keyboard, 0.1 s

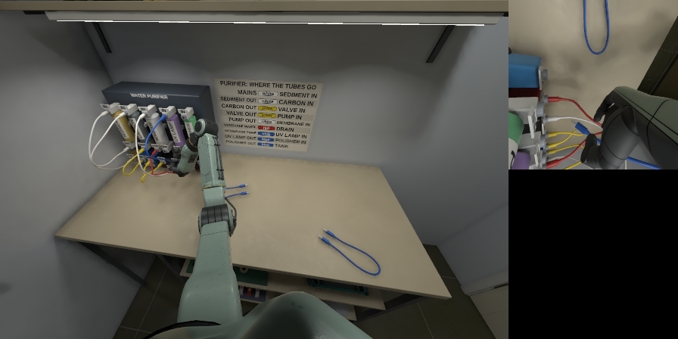R -367 522 613, -87 32 37, 3 79 -61, 16, tips 22 32 129, 23 81 131, 8 52 89, -14 48 80. Base. Head -54 43. Camera 690, 0 68 73, 100 0 0

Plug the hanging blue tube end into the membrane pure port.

> a6 f6 w5 q1
